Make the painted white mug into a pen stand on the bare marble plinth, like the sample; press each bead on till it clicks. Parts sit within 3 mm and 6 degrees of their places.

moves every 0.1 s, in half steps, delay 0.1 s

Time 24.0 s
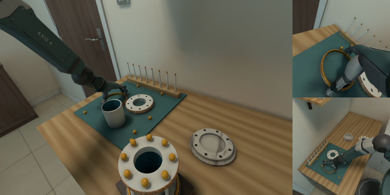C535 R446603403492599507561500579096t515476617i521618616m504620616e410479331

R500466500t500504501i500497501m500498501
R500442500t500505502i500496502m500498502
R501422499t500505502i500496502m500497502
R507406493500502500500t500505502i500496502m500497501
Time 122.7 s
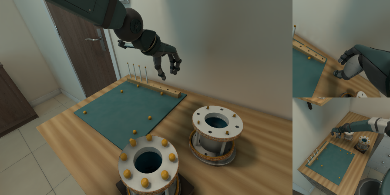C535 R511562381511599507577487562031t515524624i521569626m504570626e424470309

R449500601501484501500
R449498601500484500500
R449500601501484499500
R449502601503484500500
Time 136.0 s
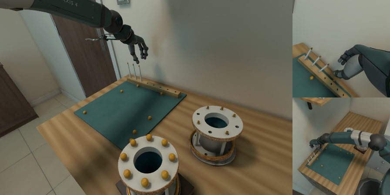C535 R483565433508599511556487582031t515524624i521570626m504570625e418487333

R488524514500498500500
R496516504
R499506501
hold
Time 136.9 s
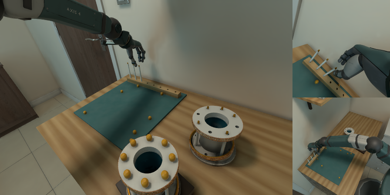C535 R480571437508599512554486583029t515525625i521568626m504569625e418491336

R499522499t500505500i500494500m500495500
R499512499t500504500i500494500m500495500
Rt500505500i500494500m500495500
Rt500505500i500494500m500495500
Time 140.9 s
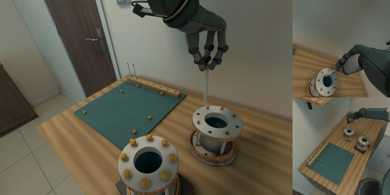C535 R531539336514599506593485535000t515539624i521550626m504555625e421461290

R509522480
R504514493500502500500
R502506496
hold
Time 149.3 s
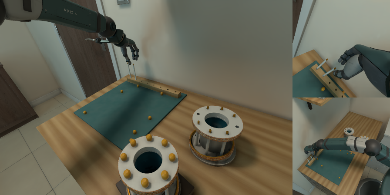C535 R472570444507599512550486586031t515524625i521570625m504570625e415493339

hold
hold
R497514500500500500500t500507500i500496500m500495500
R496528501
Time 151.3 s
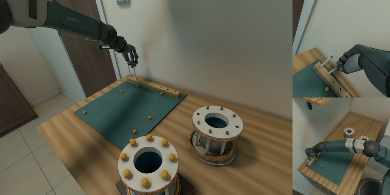C535 R471575445507599512550486586000t515541625i521556625m504554625e415496340

R504448493
R509446483500502500500
R524448458500506500500
R537452434500510500500
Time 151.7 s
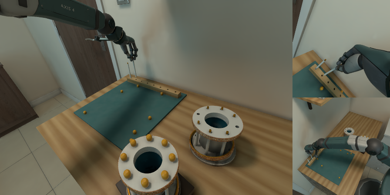C535 R473564442507599512551486585000t515541625i521556625m504554625e415490338

R546460418500512500500
R552470412500514500500
R553476411500514500500
R553480408499514501500
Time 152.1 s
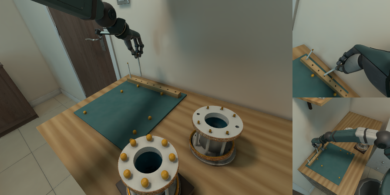C535 R484556422509599512560485579000t515541625i521556625m504554625e416476325

R553480408499514501500
R553480408500516500500
R553480408500516500500
R555478407497516500500
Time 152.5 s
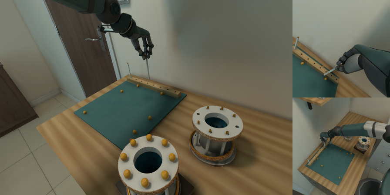C535 R493552405510599511568485572000t515541625i521556625m504554625e416470317

R556480408497516500500
R556480408500516500500
R553478408500518500500
R553478408500518500500
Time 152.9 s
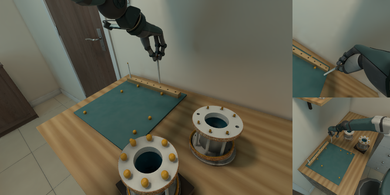C535 R505547383511599509577486562000t515541625i521556625m504554625e417464306

R555480407499518501500
R555480407499518501500
R555480407499518499500
R555480407499518499500
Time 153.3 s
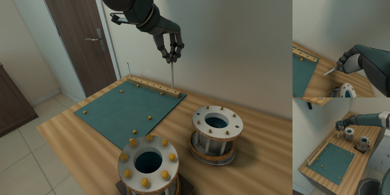C535 R516543363512599508585486551000t515541625i521556625m504554625e418461298

R555480407500518500500
R553482408500518500500
R552484409499516499500
R549490412499516499500
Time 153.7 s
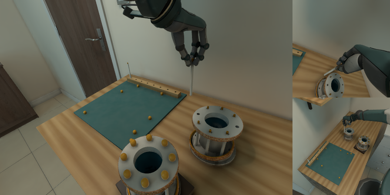C535 R526539346513599506590486541000t515541625i521556625m504554625e419460294

R543502426500514500500
R533514444500510500500
R521522464500506500500
R509522480
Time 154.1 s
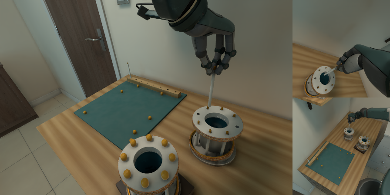C535 R533540332513599505593486533000t515541625i521556625m504554625e422461290

R503514492500502500500
hold
R501502499
hold
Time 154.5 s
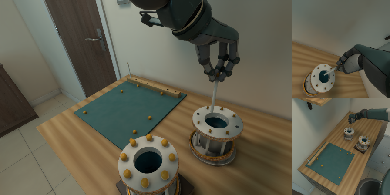C535 R534543331513599505594486531000t515541625i521556625m504554625e424462289

R500500500
hold
R497500503
R487506512499496501500
R475510523497492503500
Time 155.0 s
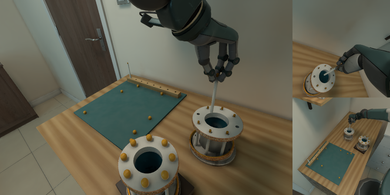C535 R533544332513599505594486532000t515541625i521556625m504554625e423462289

R471512528499492501500
R473512523499494501500
R483512514
R491512508500498500500
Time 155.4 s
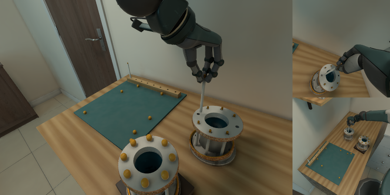C535 R528546336512599504592488537000t515541625i521556625m504554625e422461291

R497514506
R500512503
R500512500
R500510500
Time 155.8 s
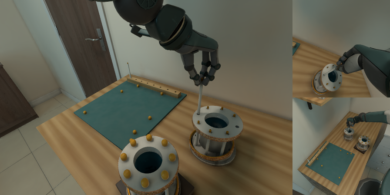C535 R528549337512599504592487537000t515541625i521556625m504554625e422461291

R500506500
hold
hold
R500520500
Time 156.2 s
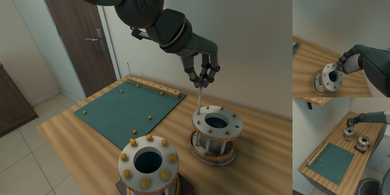C535 R527550337512599504592487537000t515541625i521556625m504554625e423462291

R500544500
R500564500
R500568500
R500564500
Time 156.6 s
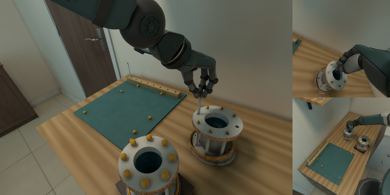C535 R527560337512599504592488537000t515541625i521556625m504554625e426464293

R500554500
R500538500
R500526500
R500516500
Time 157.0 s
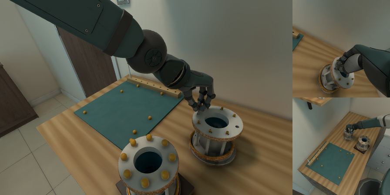C535 R528570337512599504592488537000t515541625i521556625m504554625e430468294

R500512500
R500510500499500501500
R500508500
R500504500500500500500
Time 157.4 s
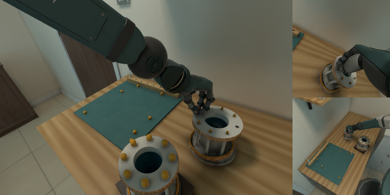C535 R527573337511599504592488537000t515541625i521556625m504554625e432470295

R500502500
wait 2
Rt500500499m500501500
Rt500495500i500503500m500505500
R500500500t500489500i500507500m500509500
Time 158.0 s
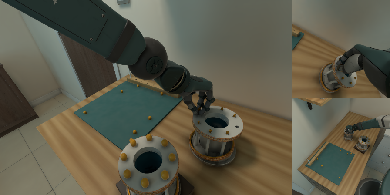C535 R527573337512599504592488537000t515541624i521556625m504554625e432470295

Rt500488500i500508500m500510500
hold
hold
hold
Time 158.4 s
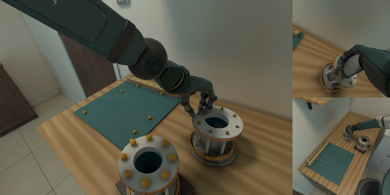C535 R527573337511599504592488537020t515529624i521564625m504565625e432470295

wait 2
R500498500
R500496500
R500496500
R500496500
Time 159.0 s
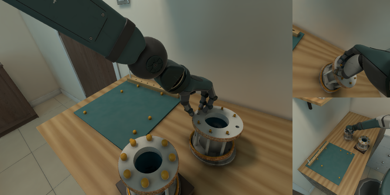C535 R527573337511599504592488537021t515529624i521565625m504565625e432470295

hold
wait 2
R503500500t500504500i500497500m500495500
R506500503
R504500502t500504500i500496500m500495500
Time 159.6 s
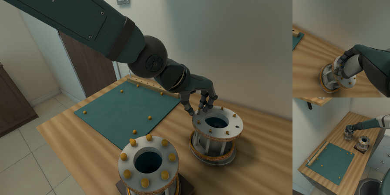C535 R528572337511599504592488537020t515529624i521564625m504564625e432470295

Rt500504500i500496500m500495500
Ri500496500m500495500
Rt500503500i500496500m500495500
Rt500504500i500496500m500495500
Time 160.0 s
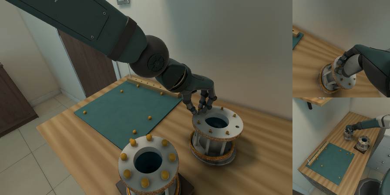C535 R528572337511599504592488537009t516535624i521559625m504557625e432470295

Ri500496500m501495500
Rt499504500i500496500
Rt499504500i500495500m500498500
Rt500501500i500499500
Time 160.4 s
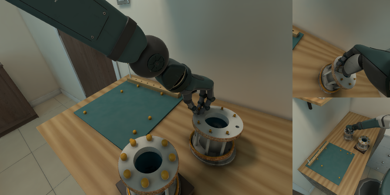C535 R528572337511599504592488537000t516538624i521555625m504552626e432470295

Rm500499499
Ri500501499
Rt500501499
hold
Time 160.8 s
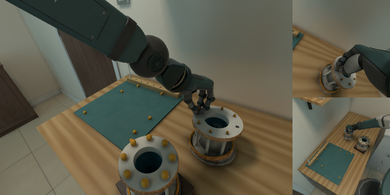C535 R528572337511599504592488537000t516538625i521554625m504551625e432470295

hold
hold
R500492500
R500484500
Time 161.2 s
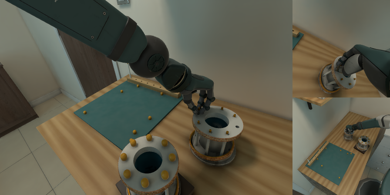C535 R528572337511599504592488537000t516538624i522554625m504551625e432470295

R500480500
R500482500
R500484500
R500484500
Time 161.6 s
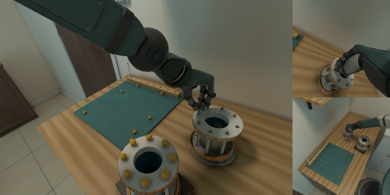C535 R528568337511599504592488537000t516538624i522555625m504551625e430468294

hold
hold
hold
R500486500
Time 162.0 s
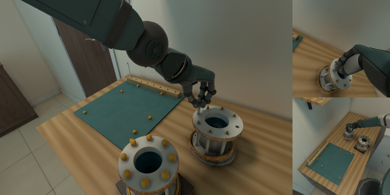C535 R528567337512599504592488537000t516538624i522555625m504551625e430468294

R499470499
R499462499
R501464499
R503464500
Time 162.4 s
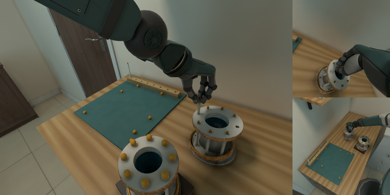C535 R528562337512599504592488537000t516538624i522555625m504551625e427466293

R500464500
R500462500
R500464500
R500464500
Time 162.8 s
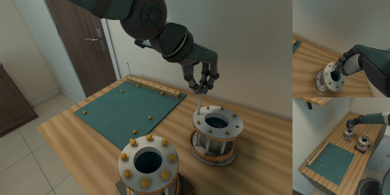C535 R528554337512599504592488537000t516538624i522555625m504551625e425463292

R501464499
R503464497
R504468493500502500500
R515478483
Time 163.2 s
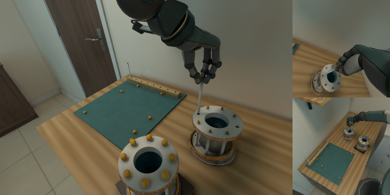C535 R529545337512599504592488537000t516538624i522555625m504551625e422461291

R525490474499504499500
R526498472
R520500478499504499500
R510500488
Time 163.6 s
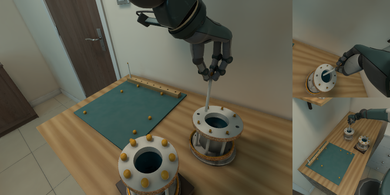C535 R533543332512599503593488535000t516538624i522555625m504551625e424462289

hold
hold
hold
R488506514499496501500
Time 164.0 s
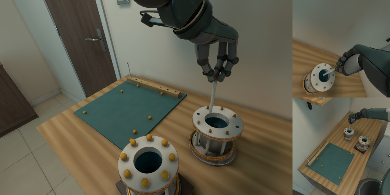C535 R534543331513599502593487534000t516538624i522555625m504551625e424462289

R477512528499492501500
R474514530499492501500
R478512523499494501500
R487512515499496501500
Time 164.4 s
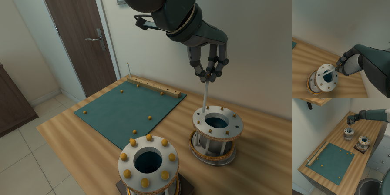C535 R530545335512599502592488538000t516538624i522555625m504551625e423462291

R494512508
R498514504
R499514501
R500512500
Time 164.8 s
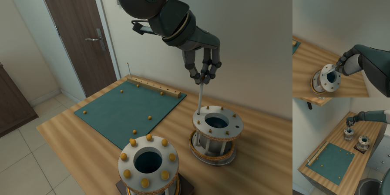C535 R529548337511599501591489540000t516538624i522555625m504551625e423462292

R500510500
hold
hold
hold
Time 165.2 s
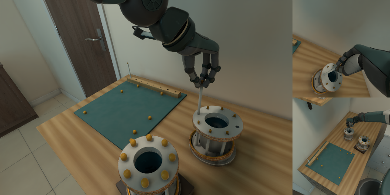C535 R529550337511599501591489540000t516538624i522555625m504551625e424463292

R500520500
R500544500
R500564500
R499570501
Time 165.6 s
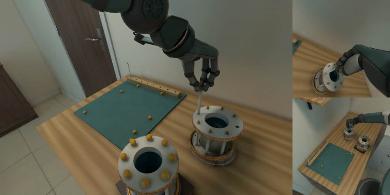C535 R528554337511599501591489540000t516538624i522555625m504551625e425464293

R499564501
R500552500
R499536499
R500524500
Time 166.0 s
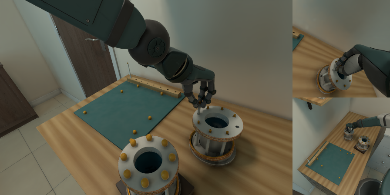C535 R528568337511599501591489540000t516538624i522555625m504551625e430469295

R500516500
R500512500
R500510500
R500508500
